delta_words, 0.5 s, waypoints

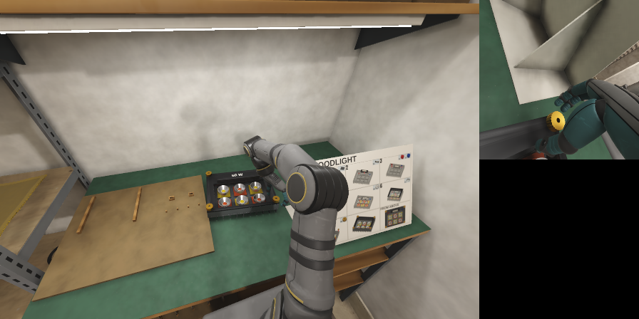R 138 544 459, 0 100 0, 73 0 -68, 54, tips 12 5 105, 18 72 106, 4 72 106. Base. Camera 620, 0 62 79, 100 0 0

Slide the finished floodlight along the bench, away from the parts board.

R up 20 close 1t501501500i500500500m500500500 B500500500
